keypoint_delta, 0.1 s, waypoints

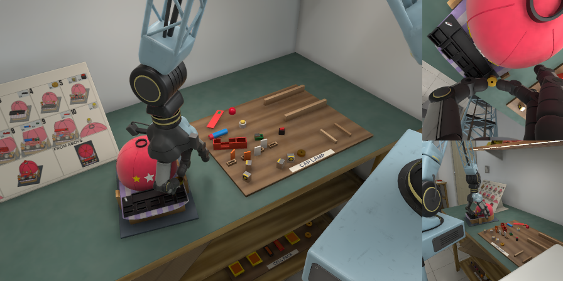R -115 575 547, 0 100 1, 37 -1 93, 14, tips 0 -21 158, 30 95 177, 0 17 161, -30 96 176. Camera 656, -4 64 77, 100 6 0

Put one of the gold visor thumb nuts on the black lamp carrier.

R500505502506499509496500485t500506497i500500500m500490495r500500500
